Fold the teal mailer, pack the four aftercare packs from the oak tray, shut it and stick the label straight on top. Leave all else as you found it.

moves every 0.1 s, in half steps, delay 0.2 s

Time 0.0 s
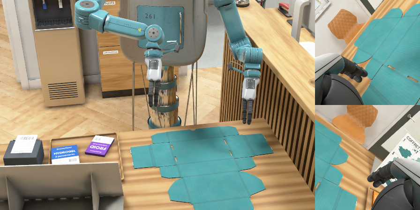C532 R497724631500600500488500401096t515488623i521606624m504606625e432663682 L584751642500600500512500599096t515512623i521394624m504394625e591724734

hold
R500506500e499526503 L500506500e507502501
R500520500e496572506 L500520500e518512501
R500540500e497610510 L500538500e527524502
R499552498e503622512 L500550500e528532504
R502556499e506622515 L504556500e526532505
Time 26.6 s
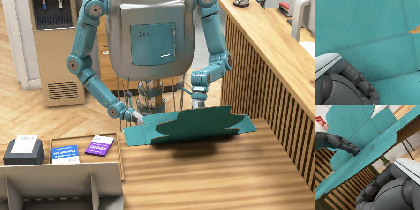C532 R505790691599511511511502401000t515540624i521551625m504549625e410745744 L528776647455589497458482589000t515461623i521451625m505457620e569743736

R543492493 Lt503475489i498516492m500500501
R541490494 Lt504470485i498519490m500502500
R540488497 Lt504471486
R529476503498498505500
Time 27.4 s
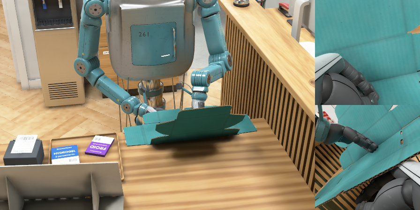C532 R519783691598515513513502401000t515540624i521551625m504549625e414746744 L528776647455589497458482589000t515457622i521451625m504457620e570743736

R507446480493498520500
R507448475494498522500
R508454471495496524500
R507466463491494525500
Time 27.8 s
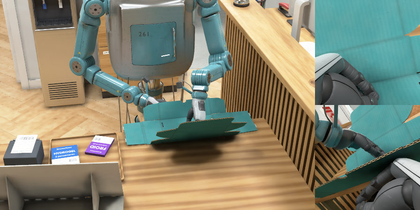C532 R520772689595527513514500401000t515540624i521551625m504549625e410745741 L528776647455589497458482589000t514456623i521450625m504457620e570743736

R503480455487492527500t500504499
R499492455482488525500e485486415
R493502457477484522500e481478415
R491508456474482521500e481472415
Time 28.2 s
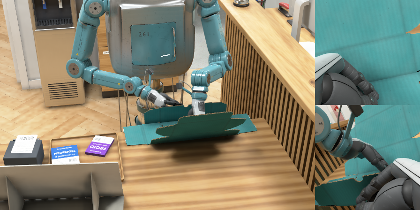C532 R521767682589544514518495402000t515540624i521551625m504548624e408744728 L528776647455589497458482589000t514456623i521450625m504457620e569743736

R487510451475480519500
R485510448481482516500
R485508446485486517500
R488506449488492524500
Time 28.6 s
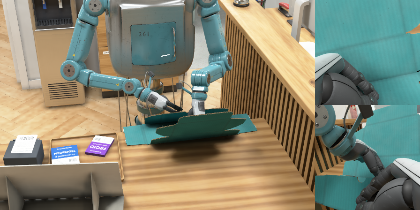C532 R519768674580558516532481407000t515540625i521551625m504548624e404738711 L528776647455589497458482589000t514456623i521450625m504457620e569743737

R491506456492496529500
R492506469496500523500
hold
hold
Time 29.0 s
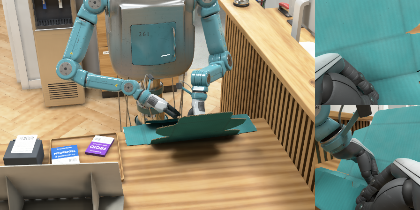C532 R517768667569571516541480411000t516540625i521550625m505544622e404732700 L528776647455589497458482589000t514455623i521450625m504456620e569743736

R494512485500502500500
R494512496503502490500
R496512510506502478500
R503510529512508476500
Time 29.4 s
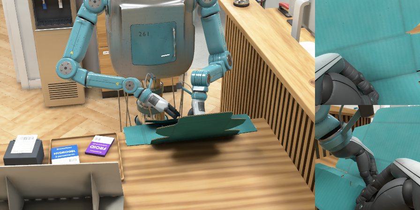C532 R517768666568571515541480411000t516540625i521550625m505544622e404732701 L528776647455589497458482589000t514455623i521450625m504456620e569743736

R511508543516512481500
R514502544519516484500
R511500539522518485500
R510498535526520483500
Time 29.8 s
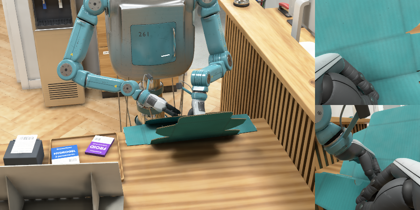C532 R518768674580558516532482407000t515540625i521551625m504548624e405740715 L528776647455589497458482589000t514455623i521450625m504456620e570743736

R508498531525518481500
R503504529520512481500
R501510530516508481500
R499518529510506481500
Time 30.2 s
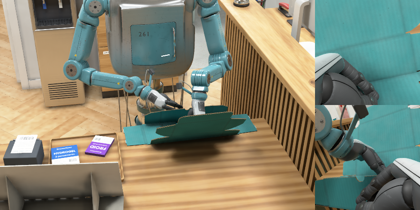C532 R521766681588545514518495402000t515540625i521551625m504548624e408744730 L528776647455589497458482589000t514455623i521450625m504456620e570743737

R496522523506504483500
R496518512502500488500
hold
hold
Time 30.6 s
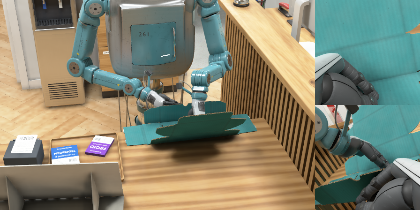C532 R520770687594532513514499401000t515540625i521551625m504548624e409745739 L528776647455589497458482589000t514455623i521450625m504456620e570743737

Rt500503499
hold
hold
R503502497
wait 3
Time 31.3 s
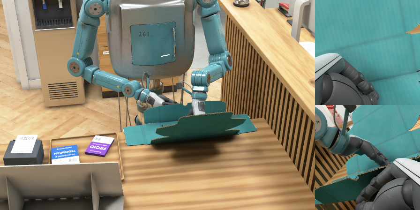C532 R520770687594531513515498401000t515540624i521551625m504548625e410745739 L528776647455589497458482589000t514455623i521450625m504456620e570743737

R477500496502514506500t500502498i500499499m500502500
R453498495503530512500t500497499i500504500m500507500
R441498498502536514500t500491500i500510500m500512501e512488610
R438498497502534514500t500490501i500511500m500513501
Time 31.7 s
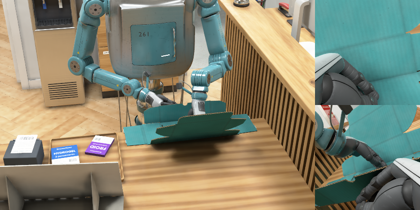C532 R515770686594535504504500400000t515540624i522551625m504551624e410745749 L528776647455589497458482589000t514455623i521450625m504457620e570743737

R429500494500526511500t500493501i500509500
R416500491500516506500
R407500490
R412500486
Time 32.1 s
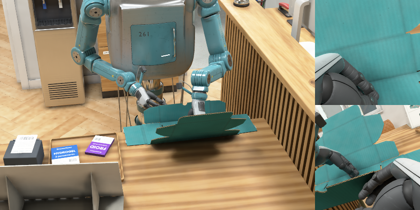C532 R500770685590542487486500401017t515531625i521563625m504563625e408740764 L528776647455589497458482589000t514455623i521450625m504457620e569743736

R449502469
R488504455t500498500i500502500m500502500
R506502457498500501500
R506500467496498502500t500498500
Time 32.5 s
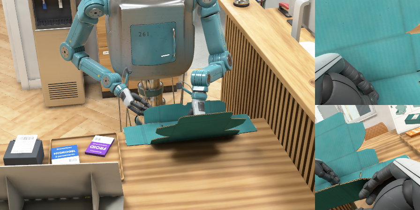C532 R488770679590542487485500401018t515530625i521563625m504564625e398737759 L528776647455589497458482589000t514455623i521450625m504457620e570743737

R505498476495498504500t500496500i500505500m500503500
R504496479495496504500t500498500m500502500
R506496483t500495500i499508501m500505500
R507498484496496502500t500498500m500502500
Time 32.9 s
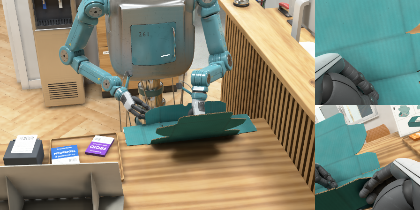C532 R489769674589544487487496401024t515527625i521566625m504567625e398739753 L528776647455589497458482589000t514455623i521450625m504457620e570743737

R509500485497496503500t500494500i500509500m500505500
R509500485499496503500t500498500i500506500m500502500
R507500486499496503500t500494500i500510500m500506500
R508500488t500498500i500507500m500502500
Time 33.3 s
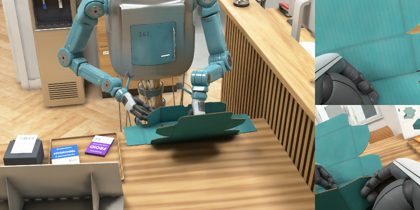C532 R491769671589545488490494401034t515522625i521572625m504571625e397740749 L528776647455589497458482589000t514455623i521450625m504457620e570743737

R511500489501498502500t500494500i501511500m500506500
R513500490501496502500i501509500m500504500
R520498485503492503500
R527496482506488504500
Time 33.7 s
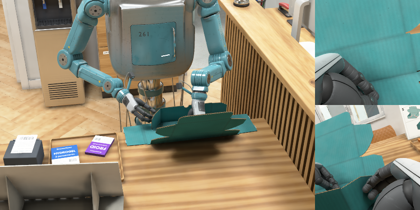C532 R493769670588546490492494400046t515517625i521581625m504577625e397740745 L528776647455589497458482589000t514455623i521450625m504457620e570743737

R539496484506484504500
R545498488504480505500i501500501
R537502491502482504500i501498501e497488424
R526502494501486502500t500503500i500498500m500497500e498488442
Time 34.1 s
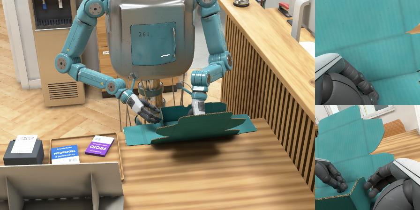C532 R500768667587549502503497400050t515516625i521584625m504578625e397740730 L528776647455589497458482589000t514455623i521450625m504457620e570743737

R518504497501488502500i500496500m500496500e501494465
R516502498499490503500t501500500i499493500m500495500e504496477
R514502497498494501500t501501500i500497500m500499500e505498481
R512502497500496500500t501513498i500494499m500497499
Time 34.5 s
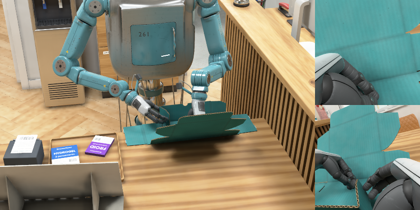C532 R505768667586550510513497401045t514517625i521580626m504574625e397738721 L528776647455589497458482589000t514455623i521450625m504457620e570743736

R513504499500494500500t502527494i500489498m500494498
R513502499498494501500t503534490i499483497m500491497
R513502501496494502500t503525492i499485497
R513500501496494502500t503523492i500482495m500491498
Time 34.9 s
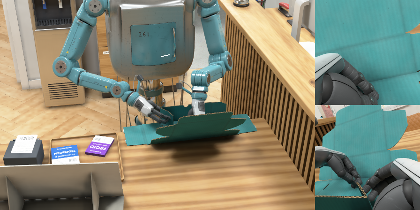C532 R507769668586550513516497401024t515531622i521571624m504568623e398737718 L528776647455589497458482589000t514455623i521450625m504456620e570743736

R515500500496494500500t503521493m500492499
R515500500496496500500t504521493i500487496m500493499
R516500502496496500500t504521493i499489497m500495500
R512498504497496499500i499489497m500495500
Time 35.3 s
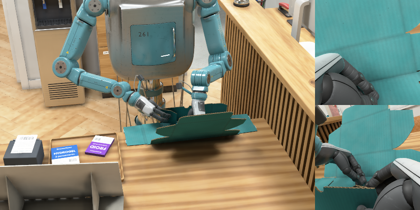C532 R508769669584552514520494402003t514541620i521560622m504558622e398737717 L528776647455589497458482589000t514455623i521450625m504456620e570743736

R512500504t503516494
R511500500t502511496i500490497
R496500495t501504498i500497499m500499499
R481502490t500500499i500501500m500501500
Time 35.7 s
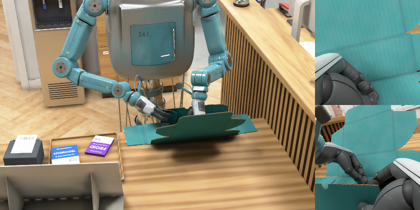C532 R508769669584552515522493403002t514541621i520560623m504556623e398737716 L528776647455589497458482589000t514455623i521450625m504456620e570743736

R468502485500506500500t500499500i500502500m500502500
R459502484502514499500t499500499i500503500m500503500
R461502488503522497500t499500499i500504500m500504500
R463502489504528494500t499495500i500507501m500509501
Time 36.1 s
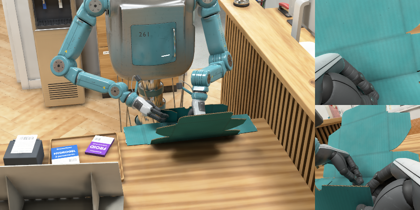C532 R503769668585551512518493402009t515537622i520562623m504558623e394736719 L528776647455589497458482589000t514455623i521450625m504456620e570743736

R463502489504530494500t500484502i500515502m500515502
R466504486505528496500t500474502i501520502m500517502
R469510454503520497500t501478502i501517501m500517501
R470514421502508499500t501488501i501508501
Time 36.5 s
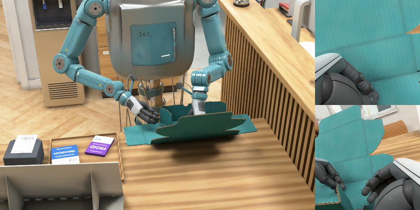C532 R495769665588547496497496400038t514522623i520577625m504573624e396740735 L528776647455589497458482589000t514455623i521450625m504456620e570743736

R469514402i500501500
R469514402
R471516402
R471516402
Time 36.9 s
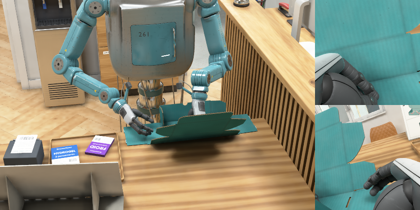C532 R488772647588547493494497400059t515510624i521585625m504584625e395737721 L528776647455589497458482589000t514455623i521450625m504456620e570743736

R477514401
R485510400
R500506399
R512504398
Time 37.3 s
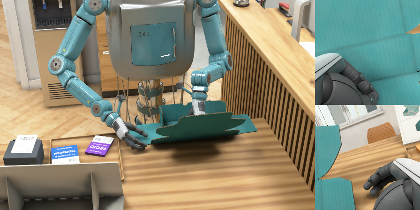C532 R484774626588547493494497400059t515510624i521584625m504584625e397729703 L528776647455589497458482589000t514455623i521450625m504456620e570743736

R520502401
R530500408
R552500448
R571500495
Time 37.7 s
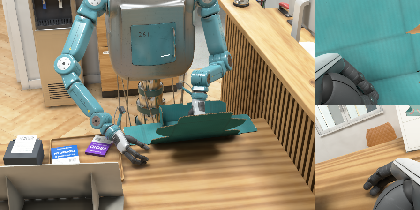C532 R488775605588547493494497400059t515510624i521584625m504584625e410721684 L528776647455589497458482589000t514455623i521450625m504456620e570743736

R550504532
R512502547
R487494548501502502500
R486482546501502502500
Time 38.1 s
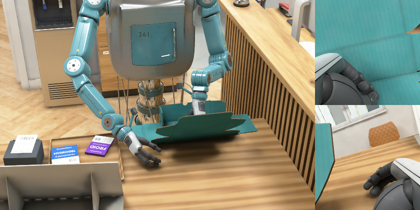C532 R497774609588547493494497400059t515510624i521584625m504584625e414725687 L528776647455589497458482589000t514455623i521450625m504456620e570743736

R490476545499502503500t500499500e459518543
R497474545500502504500e466514538
R505476545
R518480544501496502500t500499500
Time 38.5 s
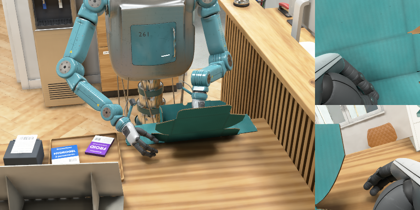C532 R495770619586550491492497400059t515510624i521584625m504584625e405730696 L528776647455589497458482589000t514455623i521450625m504456620e570743736

R530484537500486500500
R540486529499476498500
R548492522499478498500t501498500
R547500515504484498500t501500500i500498500m500498500
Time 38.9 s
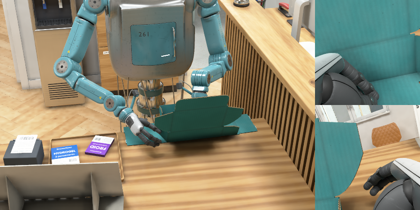C532 R500766628587550499501496400058t514511624i521584625m504584625e403729696 L528776647455589497458482589000t514455623i521450625m504456620e570743736

R536506514t501504500i500497500m500499500
R521506509504498498500t501510500i500494500m500498500
R510506509t502519498i500489499m500495500
R507504506502500499500t502519497i500488499m500493499
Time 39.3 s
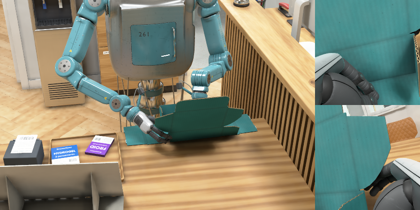C532 R508766631587549506508498400053t514514624i521581625m504583625e406728693 L528776647455589497458482589000t514455623i521450625m504456620e570743736

Rt501511498m500493499
Rt501500500i500499500m500497500
Rt500499501i500498500m500496501
Rt500498501i500499500
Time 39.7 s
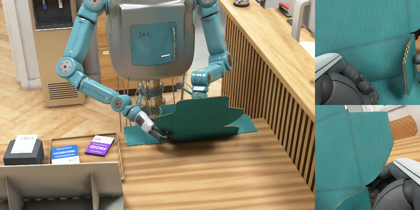C532 R508766632587549506508499400030t516528622i521571624m504575624e406728693 L528776647455589497458482589000t514455623i521450625m504456620e570743736

Rt500492501i500505500m500503500
Rt500498501i500500501m500499500
R503502501
R503504503502500499500t500499500i500499500m500498500
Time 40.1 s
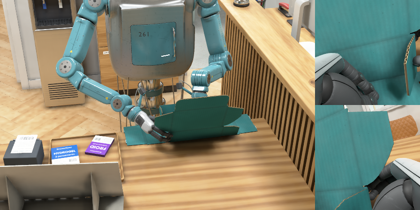C532 R508766632587548506508499400036t515523624i521574625m504575625e407728693 L528776647455589497458482589000t514455623i521450625m504456620e570743736

R507506506t500497500
R509506507502498499500t500495500i501502500m500502500
R509506507t500500501i501500500m500501500
R509506507t500505500i500497500m500499500
